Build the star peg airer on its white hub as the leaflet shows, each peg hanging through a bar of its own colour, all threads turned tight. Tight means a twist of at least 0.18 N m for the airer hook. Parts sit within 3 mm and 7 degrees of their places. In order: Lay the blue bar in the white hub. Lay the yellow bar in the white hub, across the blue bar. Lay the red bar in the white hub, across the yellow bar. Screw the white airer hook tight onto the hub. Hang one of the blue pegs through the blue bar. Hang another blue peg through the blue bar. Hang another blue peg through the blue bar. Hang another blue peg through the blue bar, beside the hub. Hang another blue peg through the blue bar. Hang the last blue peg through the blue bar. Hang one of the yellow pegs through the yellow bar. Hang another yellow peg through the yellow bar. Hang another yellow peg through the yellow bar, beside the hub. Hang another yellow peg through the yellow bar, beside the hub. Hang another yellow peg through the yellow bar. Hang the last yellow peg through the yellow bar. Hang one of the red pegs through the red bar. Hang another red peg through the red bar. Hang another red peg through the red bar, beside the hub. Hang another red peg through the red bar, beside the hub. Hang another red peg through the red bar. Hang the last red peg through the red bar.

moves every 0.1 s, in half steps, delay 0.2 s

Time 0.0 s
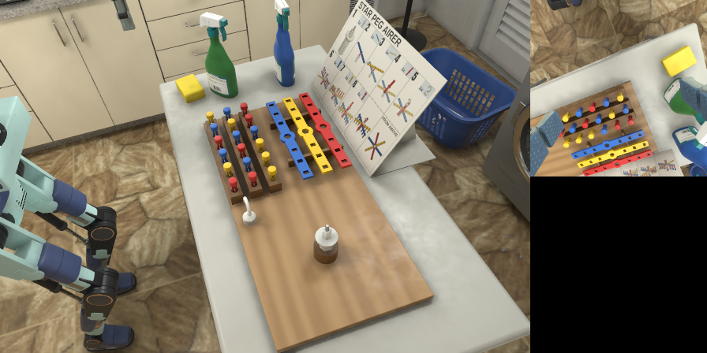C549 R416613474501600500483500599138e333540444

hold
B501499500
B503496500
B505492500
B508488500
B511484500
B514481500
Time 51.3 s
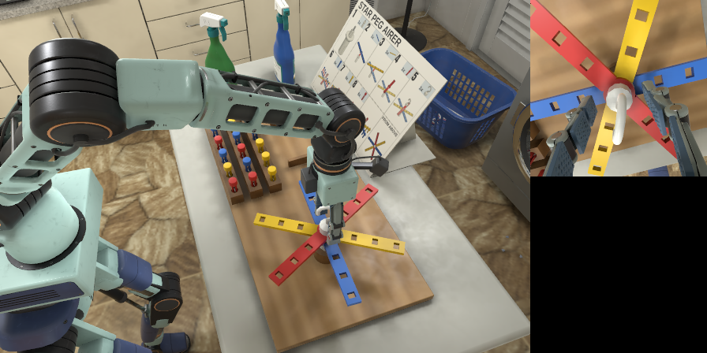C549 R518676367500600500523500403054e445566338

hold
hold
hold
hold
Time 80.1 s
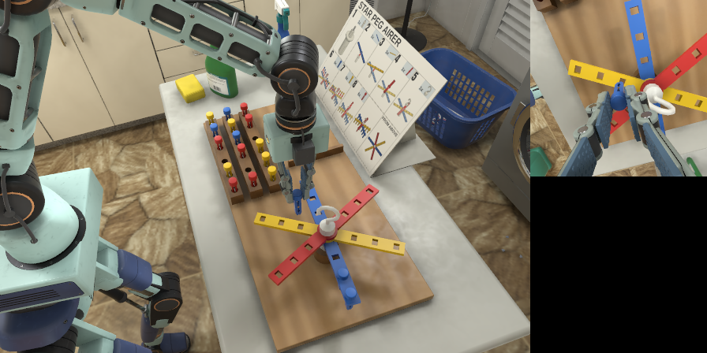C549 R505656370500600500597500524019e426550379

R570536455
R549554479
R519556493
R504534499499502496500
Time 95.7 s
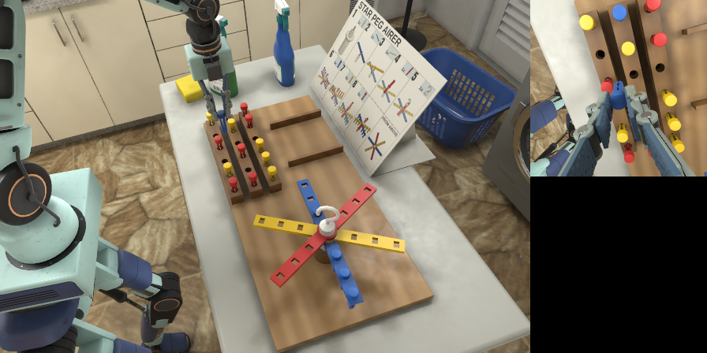C549 R462668448500600501596500529019e403550404

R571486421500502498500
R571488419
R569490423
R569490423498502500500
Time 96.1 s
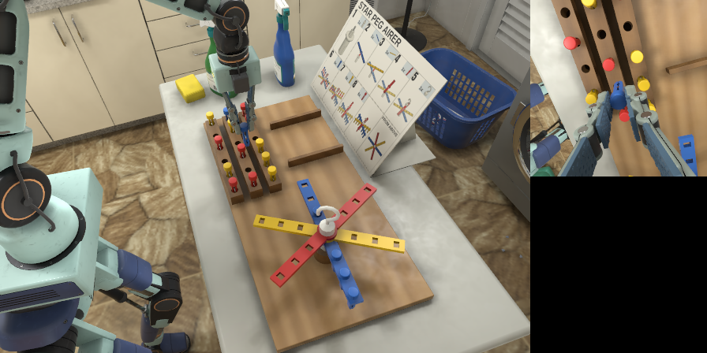C549 R480664428500600501596500527019e411549396

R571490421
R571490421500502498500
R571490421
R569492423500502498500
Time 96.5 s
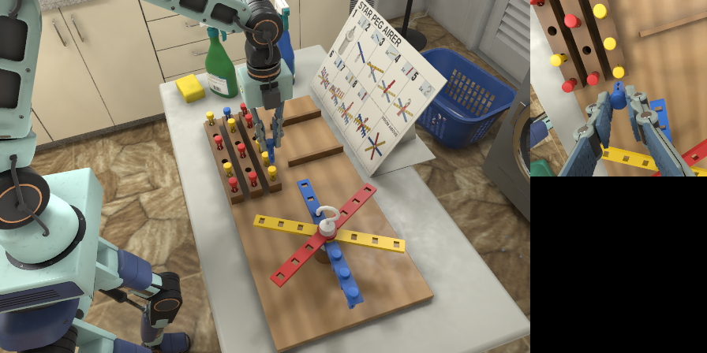C549 R493662413500600500596500526019e417550394

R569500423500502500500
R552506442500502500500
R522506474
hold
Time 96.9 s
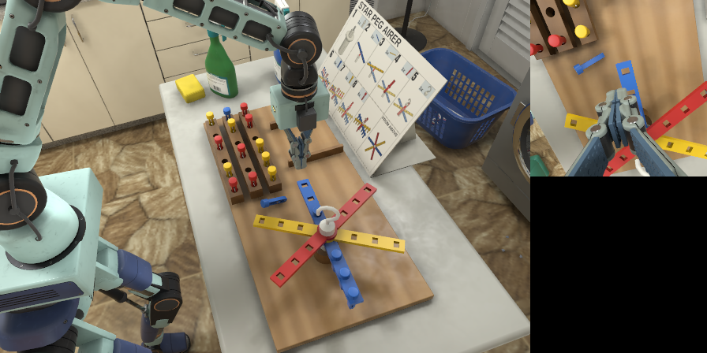C549 R509661394499600500597501525000e429555389

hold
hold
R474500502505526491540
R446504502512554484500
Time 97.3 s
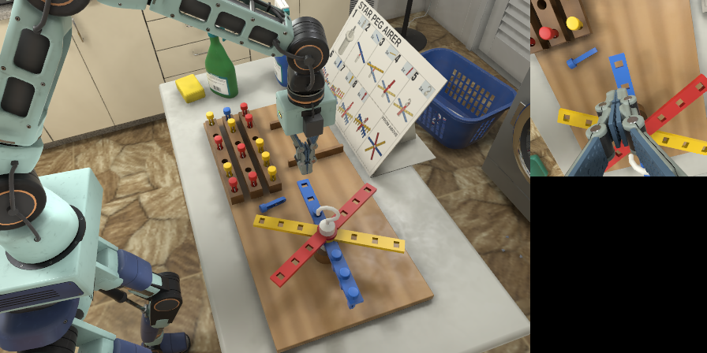C549 R509661394500600500597500525000e430555389

R428516503521570479500
R424534503527580476500
R426546505531584479500
R432544504534578483500
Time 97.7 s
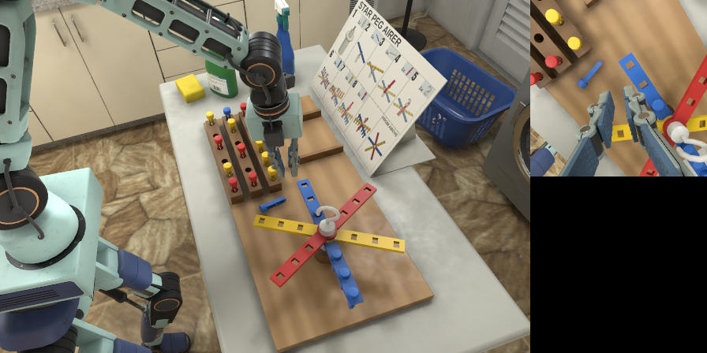C549 R496666395518598511595485474029e412545383

R453534499525554490500
R479518497512526496500
R492514501508514499500
R492514501508512499500
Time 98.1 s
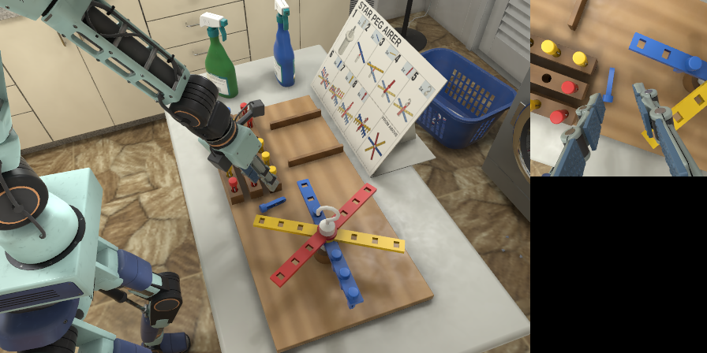C549 R485673396533593518575486435040e406541377

R492512499508512499500
R490512499508512499500
R492512501508512499500
R490512499508512499500
